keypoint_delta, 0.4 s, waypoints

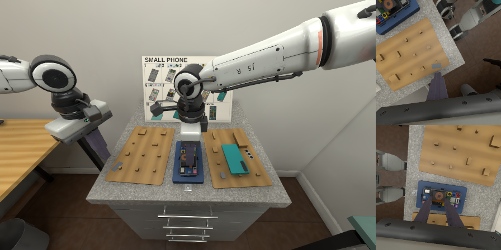R 7 373 282, 0 100 0, 1 0 100, 39. L -268 353 270, -1 100 0, -39 0 -92, 0. Base. Head 0 40. Camera 419, 0 64 76, 100 0 0

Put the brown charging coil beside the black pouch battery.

R502503500499499504499499495 L500500500 B500500500 E501500
